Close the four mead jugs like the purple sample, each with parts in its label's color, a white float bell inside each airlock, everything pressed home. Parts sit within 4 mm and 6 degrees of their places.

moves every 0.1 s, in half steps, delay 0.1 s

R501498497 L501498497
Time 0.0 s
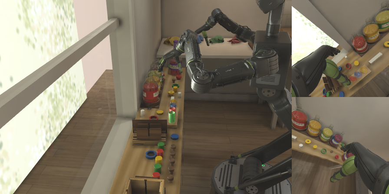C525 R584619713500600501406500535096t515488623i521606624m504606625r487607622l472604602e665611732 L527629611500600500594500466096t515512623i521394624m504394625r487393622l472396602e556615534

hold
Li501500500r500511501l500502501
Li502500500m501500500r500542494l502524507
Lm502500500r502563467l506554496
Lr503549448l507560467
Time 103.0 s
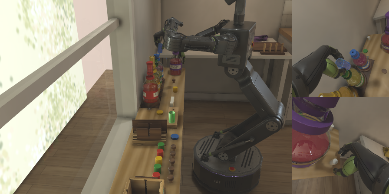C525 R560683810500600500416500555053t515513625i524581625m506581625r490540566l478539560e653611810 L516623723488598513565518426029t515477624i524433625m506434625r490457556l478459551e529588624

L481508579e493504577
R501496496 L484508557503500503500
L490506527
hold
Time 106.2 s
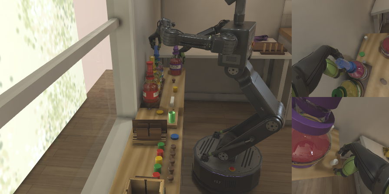C525 R560683810500600500416500555053t515513625i524581625m506581625r490540566l478539560e653611810 L510634741499600500566501425028t515476624i524433625m506434625r490457556l478459551e529591645

L501532496e499510503
L501540496
hold
L501534496
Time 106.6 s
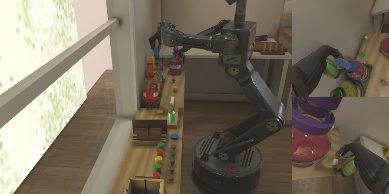C525 R560683809500600500416500555053t515513625i524581625m506581625r490540566l478539560e652611810 L510635741498600502566503425027t515476624i524434625m506434625r490457556l478459551e529592644

hold
hold
R496518501t500505500i500495500m500495500 L501516496t502473491i498513496m500512495
R493534505 L501502496t501490498i499505499m500504499
R495534504t500505500i500495500m500495500 L501502497t500501500i500499500m500499500
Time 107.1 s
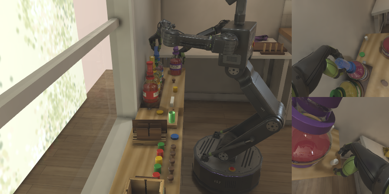C525 R560684810500600500416500555051t515514625i524580625m506580626r490540566l478539560e652612810 L510635741498600502566503425028t515476624i524434625m506434624r490457556l478459551e529592644

R500520500t500505500i500495500m500495500 L502502495t500503500i500497500m500497500
R503508497i500495500m500495500 Lt500503500i500494500m500495500
Rt500504500i500495500m500495500 L502492495t500512500i500484500m500484501r500502503l500500503
Rt500505500i500495500m500495500 L501458497t500510500i500487500r500501503l500501503
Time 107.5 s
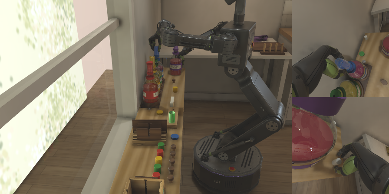C525 R559690810500600500417500555037t515520625i524572625m506572625r490540566l478539560e651614809 L510635741499600500566501425037t515481625i524429625m506430624r490457556l478459551e529591644

Rt500505500i500495500m500495500 L504426492t500506500m500491501r500502506l501502505
Rt500505500i500495500m500495500 L513424459t500501500i500499500m500498500r500501503l501501503
R501498497t500505500i500495500m500495500 L523444420t500499500e501474430
Rt500506500i500494500m500495500 L526466398r500500502l500500502e503484406
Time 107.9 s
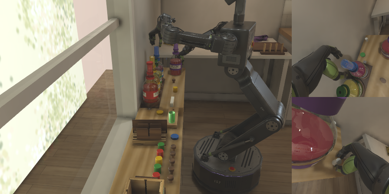C525 R559690811500600500416500555024t515526625i524565626m506566626r490540566l478539560e651614810 L512622735499600500566501425057t515489625i524418625m506418626r490459561l478460556e529585637

Rt500505500i500494500m500494500 L523484390e507496400
Ri500496500m500494500 L523500390499500498500r500500502
Ri499498499m500499499 L522508393r500500502l500500502
Rt500508498i499497499m500499499r500500499 L522514393r500500502
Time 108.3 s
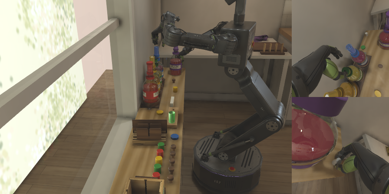C525 R559690810500600500416500555017t515529625i524561626m506560626r490540566l478539560e651614809 L516620712498600501566502425056t515488625i524418625m506418625r490459564l478460558e532586614

R502492499t501513496i499495498m500497498r500500497l501500498 L521518391499500498500l501500501
R501468497t501513496i499494498m500495498 L519522392r500501501
R503440497t501511497i499493498r500500497l501501497 L518524394499500498500r500501501
R513416489r500500497 L518526394
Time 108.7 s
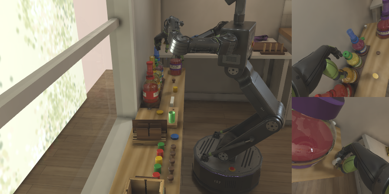C525 R559686810500600500416500555015t515531624i524561626m506561625r490540563l479539558e652612810 L520624689499600501567502425056t515488625i524418625m506418625r490460566l479460559e541592591

R524400477r500500497l501500498 L517530397
R529394469r500500497l500500498 L517532397
R527396467 L515532397
R522396465r500501497l500500498 L513534398
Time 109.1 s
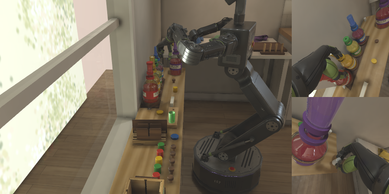C525 R564665805500600500417500555015t515531624i525561626m506561625r490540560l479540555e660605811 L523631666499600501567501425056t515488625i524418625m506418625r490460566l479460559e559599571

R518396462 L511536399
R513396457r500501498l500501498e498464501 L511538399e609520449
R507398453e483460500 L512538401e606522457
R499402448 L512540401e605520467
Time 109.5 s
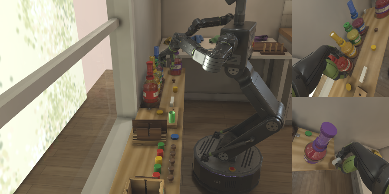C525 R567642796499600500417500555015t515531625i525561626m506561625r490541557l478540552e659597811 L525639643499600500567500425056t515488625i524418625m506418625r490460566l479460559e582604559

R488406443t502511497r500501499l500501499 L509542399500500500500e600516478
R476414436 L507544400e589512488
R464422432 L506546403e576512494
R450434429r499501499 L504548403
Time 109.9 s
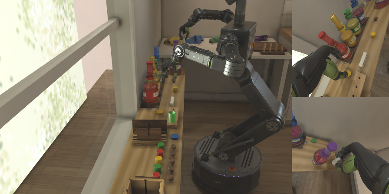C525 R564622782499600500416500555015t515531625i525561626m506561625r490542556l478542551e646588809 L527649621500600500567501425056t515488625i524418625m506418625r490460566l479460559e603607555

R439448428 L504550403
R429460430 L502548404
R422474430 L501550406e533518503
R416486434 L500552409
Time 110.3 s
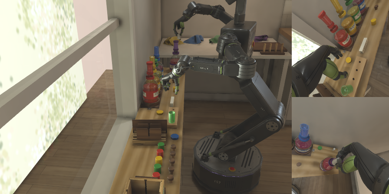C525 R549612767500600500416500555015t515531625i525561626m506561625r490542556l478542551e625580800 L527660600500600500566500425056t515488625i524418625m506418625r490460566l479460559e613609556

R412494437 L499552411
R411504440 L496542427
R408510443 L497532448
R408514448 L499516473
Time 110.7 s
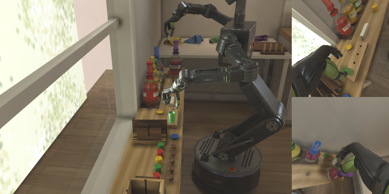C525 R529611752501600499416501555015t515531625i525561626m506561625r490542556l478542551e606578786 L526671582500600501566500425056t515488625i524418625m506418625r490460566l479460559e613612556

R409516451501500502500
R425516463
R446512474
R471506489
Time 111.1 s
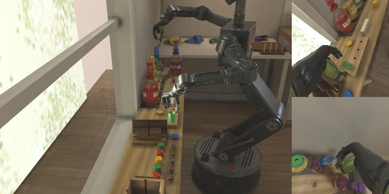C525 R511615742501600500417501555015t515531625i525561626m506561625r490542556l478542551e593580772 L525672579500600500566500425056t515488625i524418625m506418625r490460566l479460559e613613556

hold
R503498503501500502500
hold
hold
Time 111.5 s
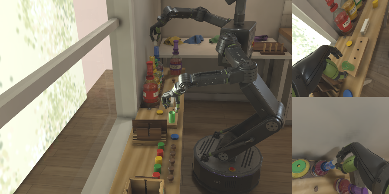C525 R508616742500600500416500555015t515531625i525561626m506561625r490542556l478542551e593580771 L526672580500600500566500425056t515488625i524418625m506418625r490460566l479460559e613612556

hold
hold
R503498503 L503498503
hold
hold
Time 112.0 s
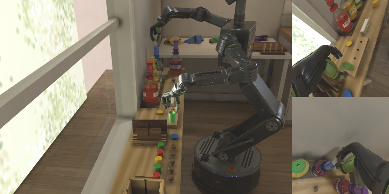C525 R508616742500600500416500555015t515531625i525561626m506561625r490542556l478542551e593580771 L526672580500600500566500425056t515488625i524418625m506418625r490460566l479460559e613613556

hold
R509508497504500505500t501508498i499495498m500496498 L500524500t500495500i500505500m500505500
R514522493507500508500t500503499i500498499m500499499 L500550500
R511536494505500507500t500499500i500501500m500501500 L501548502i500505500m500505500
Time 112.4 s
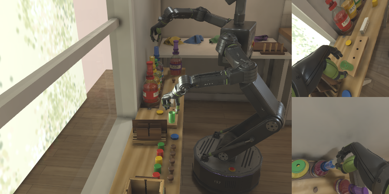C525 R510618741497600503417496555016t515530625i525561625m506561625r490542556l478542551e593581773 L526678580500600500566500425048t515485625i524422625m506422625r490460566l479460559e612614556

R506542500t500497500i500503500m500503500 L503532501t500496500i500505500m500505500
R504530501t500495500i500505500m500505500 L503516501t500496500i500505500m500505500
Rt500487500i499514500m500514500r500500503l501498502 Lt500496500i500505500m500505500
R503484501t500491500i499511500m500511500r500499503l501498503 Lt500495500i500505500m500505500
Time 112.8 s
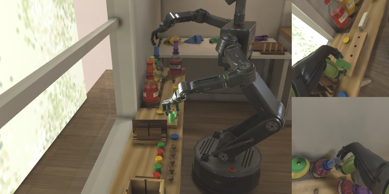C525 R510624741495600503417494555030t515524625i525569626m506568625r490542557l478541552e593584774 L526683580500600500566500425038t515481625i524428625m506428625r490460566l479460559e612615556

R503466509r500498507l501498506 Lt500495500i500505500m500505500
R510466547497502503500r500500504 Lt500495500i500505500m500505500
R518480589494506506500r500500502l500500502 Lt500499500i500501500m500503500
R523498608493508509500r500500502l500500502 Lt500493498i499503499m500503499r500500499
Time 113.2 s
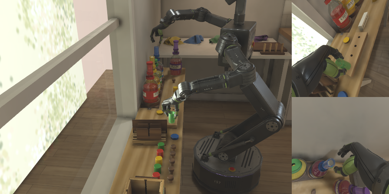C525 R512619750493600501418494557042t515518625i524575626m506575625r490541562l479539557e599582780 L525683580500600500566500425031t515478625i524432626m506432626r490460566l479460559e612615556

R521514609491510510500 L503490503t501485496i499505498m500505497r500500497l500500498
R519526603493510509500r500500502 L500454500t501481495i499508498m500508497e508496499
R518534600493508509500r500500502l501500501 L501418504r500500497l501500497e516486498
R517542598493508509500 L509410531501500502500i499509498r500500497e521482499
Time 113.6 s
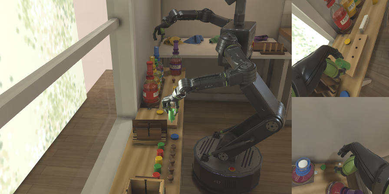C525 R516624773486599496423492563042t515518625i524575626m506575625r490541565l479539559e611588794 L526674580500600500566500425029t515476624i524432625m506432625r490460563l479460557e613613556

R515548598493508509500r500499501 L514418563503500503500r500500497l501499498e519482500
R514558595493508509500 L513428580r500500497l500500498e510482499
R510564590493510509500 L510434583503500501500e499486498
R508568582493510509500 L506438585505500502500t502483496m499509497r500499497l500500498
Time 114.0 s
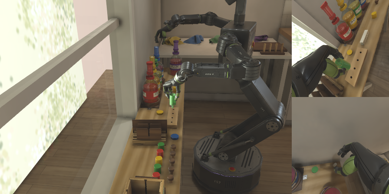C525 R518635791480598492427490567042t515518625i524575626m506575625r490540566l479539559e619595800 L528659593498600501566502425029t515476624i524432625m506432625r490460560l479460554e616610556

R504574577493508509500 L503440586505500502500
R501580570493508509500 L499444589503500503500
R499586564493508511500 L498448592503500503500m500508497r500499499l500499498e458492496
R493592551493510511500 L494452593505500502500e444496498
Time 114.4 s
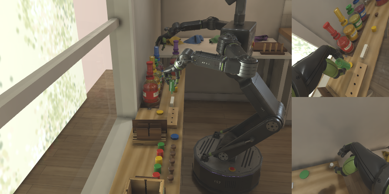C525 R518654809472595488432490573042t515518625i524575626m506575625r490540566l479539559e625607804 L528646615495600504566506425029t515476624i524432625m506432625r490459557l479460552e609606555

R486598539493510509500 L493452594505500502500e434494500
R477598519493508509500 L491454594r499499499l500499499
R473600503493508509500 L491460594503500503500
R473578490494508508500 L487462596
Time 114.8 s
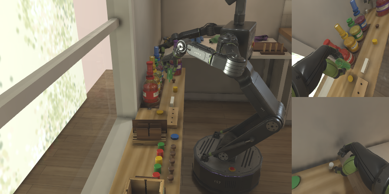C525 R513677814465592484438490578042t515518625i524575626m506575625r490540566l479539559e621619799 L526636636493600507566509426029t515476624i524432625m506432625r490458556l478458551e592604556

R480554486496506506500 L487464596505500502500
R490528491 L487466596505500502500
L486468598503500503500
L482470600503500503500
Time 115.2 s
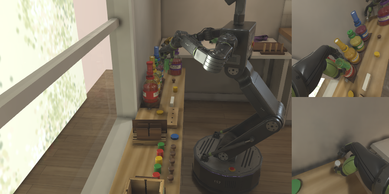C525 R510685812462591483440490580042t515518625i524575626m506575625r490540566l479539559e617624796 L523630655492599509566512426029t515476624i524432625m506432625r490458556l478458551e575601562

R502496499 L479474598503500503500
L477478599503500503500e409482572
L477480599504500505500e417480578
L475482598e425480583
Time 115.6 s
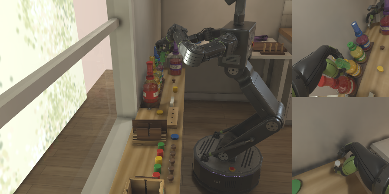C525 R510684812462591483440490580042t515518625i524575626m506575625r490540566l479539559e617624796 L518625680490599512565516426029t515476624i524432625m506432625r490458556l478458550e548597581

L472486597503500503500
L468492596504498505500
L468498592504498505500
L471504576
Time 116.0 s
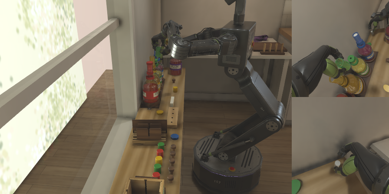C525 R510684812462591483440490580042t515518625i524575626m506575625r490540566l479539559e617623796 L511623701487598514566519427029t515476624i524432625m506432625r490458556l478458550e536594600

L476508553503500503500
L488504525
hold
L501496497
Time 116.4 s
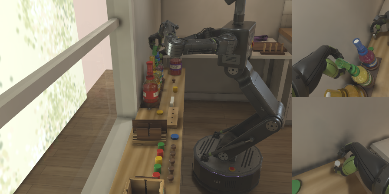C525 R510684812462591483440490580042t515518625i524575626m506575625r490540566l479539559e618623796 L508625709487598515565520427029t515476624i524432625m506432625r490458556l478458550e533595607

L501498497
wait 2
L501498497
R501498497
hold
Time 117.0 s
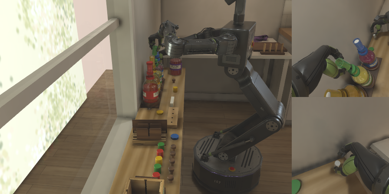C525 R510684812462591483440490580042t515518625i524575626m506575625r490540566l479539559e617623796 L507625709486598516565521427029t515476624i524432625m506432625r490458556l478458550e533595607

hold
hold
L504506499503500503500
L506514498506500504500
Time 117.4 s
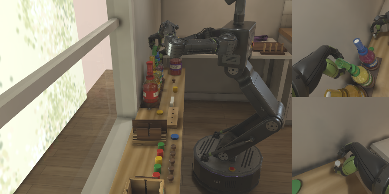C525 R510684812462591483440490580042t515518625i524575626m506575625r490540566l479539559e617623796 L508625709485598517565522427029t515476624i524432625m506432625r490458556l478458550e533596606

L506516498
L506512498
L507508495
L509502495497500499500
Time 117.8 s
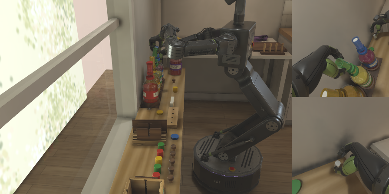C525 R510684812462591483440490580042t515518625i524575626m506575625r490540566l479539559e617623796 L508628708485597518565524428029t515476624i524432625m506432625r490458556l478458550e533598605

L501498502488500491500
L489498512481500483500e485478543
L487502517481502481500e486474550
L488502515484502484500e488484544
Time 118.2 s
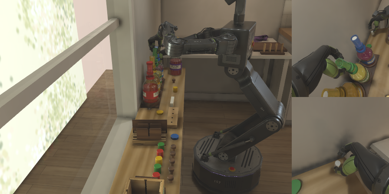C525 R510684812462591483440490580042t515518625i524575626m506575625r490540566l479539559e617623796 L507629710493599509566511426029t515476624i524432625m506432625r490458556l478458550e532595609

L494500508491500493500
hold
hold
hold
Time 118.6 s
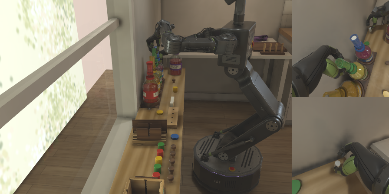C525 R510684812462591483440490580042t515518625i524575626m506575625r490540566l479539559e617623796 L506629711498600503566503425029t515476624i524432625m506432625r490458556l478458550e531593615

L501514497t503480495i498511497m500510496r500499500l500500501
L502528499t504469490i497516495m500515494
L502532499t504467488i497517494m500516493
L501528497t504466487i498518494
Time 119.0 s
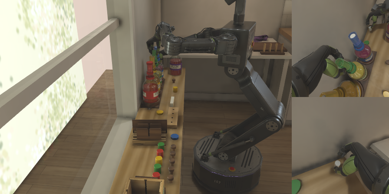C525 R510684812462591483440490580042t515518625i524575626m506575625r490540566l479539559e617623796 L506634711497600503566504425028t516475624i523433625m506433625r490457556l478458551e530595614

L503530497l501500500
L503538497
L501538497
hold
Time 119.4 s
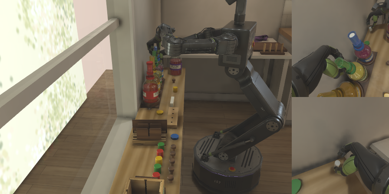C525 R510684812462591483440490580042t515518625i524575626m506575625r490540566l479539559e617624796 L506635711496600505566506425027t516475624i524433625m507433624r490457556l478458551e530597614

hold
hold
R498518501t500506500i500495500m500495500 L502514493t501474492i498512497m499512497
R496536501 L502502493t500491498i499504499m500504499
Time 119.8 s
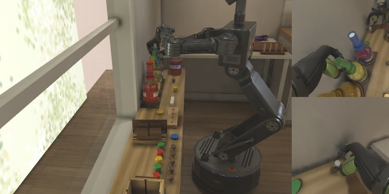C525 R510686812462591483440490580039t515520625i524574626m506574625r490540566l479539559e616624795 L506635711497600504566505425028t516476624i524433625m506433624r490457556l478458551e530597614

R498536501t500505500i500495500m500495500 L503502497t500501500i500499500m500499500
R500522500501500502500t500505500i500494500m500495500 Lt500503500i500497500m500497500
R504508499t500505500i500494500m500495500 Lt500504500i500495500m500495500
R504500499t500505500i500494500m500495500 L505492496t500515499i500483500m500482500r500501502l501502502
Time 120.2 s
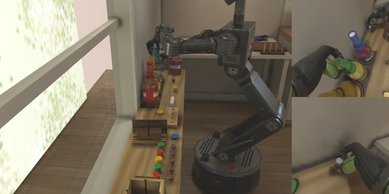C525 R509692813462591483440490579025t515527625i524566626m506567625r490540566l479539559e615627793 L506636711498600503566504425035t516479624i524430625m506430624r490457556l478458551e530597614

Rt500505500i500494500m500495500 L504456499t499513500i500485500m500485501r500503504l500501502
Rt500505500i500494500m500495500 L506424494t499508500r500502506l500502505e503462503
Rt500501500i500494500m500495500 L522424467r500501503l500501504
R504492499t500505498i499498499m500499499 L536442434499502498500r500500502
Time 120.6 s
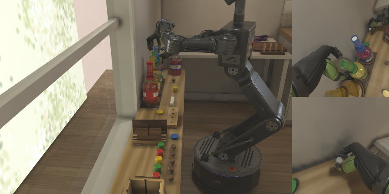C525 R509692813462591483440489579017t515529625i524561626m506562626r490540566l479539559e615628793 L508624708498600503567504425062t515492624i524415625m506415625r490460562l478460556e532591612

R504468499t500510497i499497498m500498498r500500498l500501498 L544466413r500500502l500500502
R502440499t501513496i499497498m500497498r500500497l501500497 L542488403499502498500
R513416506t501511497r500500497l501500497 L540506401r500500502l501500502
R525406512i499495498m499495498r500500497l501500497 L536520403499502498500r500500502
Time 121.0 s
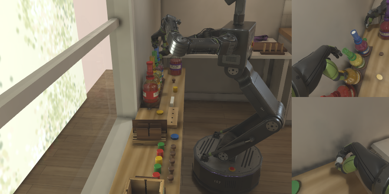C525 R510681813462591484440489580016t515531624i524561625m507563625r490540563l479539557e619622797 L516620688498600503566503425062t515492624i524415625m506415625r490460564l478461558e540592593

R527398505500498500500r500500497 L532530404499504498500r500500502
R524398490r500500497l500500498 L528538405l500500501
R520400472497498499500i499495499r500501497l500500498 L523546407
R515404459497498499500 L520550411497502499500
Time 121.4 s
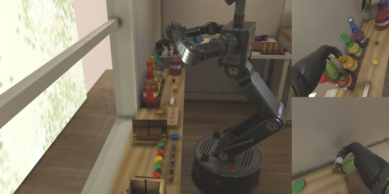C525 R515659811462591483440489579016t515531624i524561625m506563625r490540559l479539554e626612803 L522628667499600503564503423062t515492624i524415625m506415625r490460566l479461559e556599574

R511408447500496500500r500501498l500501498e505456507 L514556413
R509414440e499456503 L511560416500502500500
R505422430 L508566419500502500500
R503428425499498498500r500501499l500501499 L505570422e577510467
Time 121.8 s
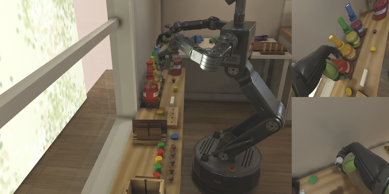C525 R517640798462591483438489578016t515531624i524561625m506563625r490541557l479540552e626603804 L524642648499600502563502422062t515492624i524415625m506415625r490460566l478461560e576601561

R500430422 L498572427498502501500e564506476
R498436416500498500500 L493574431e549500483
R497440412500498500500r499501499l500501499 L488578434498502501500e534496488
R496446410500496500500 L487582439e517500494
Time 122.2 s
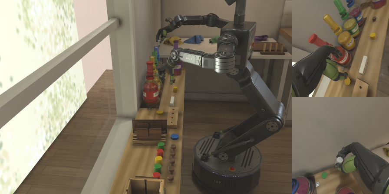C525 R516626779462591482437489577016t515531624i524561625m506563625r490542556l478541551e620596801 L522659632499600501562501421062t515492624i524415625m506415625r490460566l478461560e587601557

R495452408 L481584445
R494456405 L476586449498502501500
R492462403498498501500 L470586456
R489468402 L467584461498502501500
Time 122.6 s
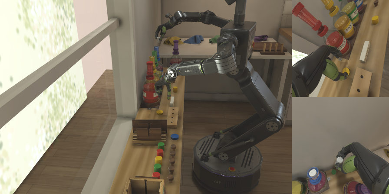C525 R514617758462591481436489576016t515531624i524561625m506563625r489543556l478542550e610590793 L516679621500600501561500420062t515492624i524415625m506415625r490460566l478461560e584602558

R487474403500498500500 L471568472
R488480400 L477550483
R488488398500498500500 L487526492
R486496399
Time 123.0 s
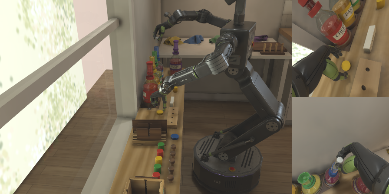C525 R510613736463591481435489575016t515531624i524561625m506563625r489543556l478542550e598586781 L510691617500600500560500420062t515492624i524415625m506415625r490460566l478461560e577603561

R482506400500498500500
R482514405500498500500
R485518421
R489516444498498501500
